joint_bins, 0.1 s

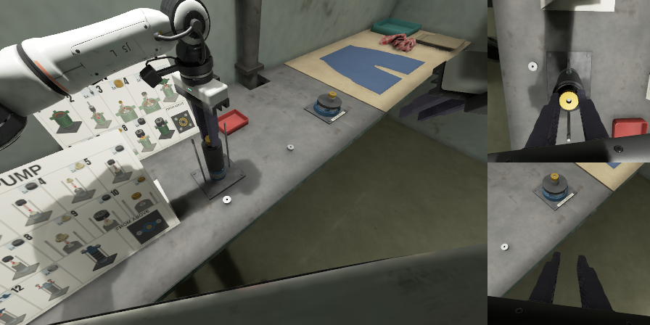R joints 75 96 -52 132 -104 88 59, 409 -446 282, 52 -23 -82, -41 -91 -1, 28. L joints 92 11 -83 76 -89 98 -167, 502 24 187, 0 0 -100, 79 62 0, 28. Torso joints 387. Base. Camera 144 -12 528, 60 -10 -79, -16 -99 0

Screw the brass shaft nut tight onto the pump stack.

128 128 128 128 128 128 128 56 128 129 128 131 127 127 129 87 128 128 128 128
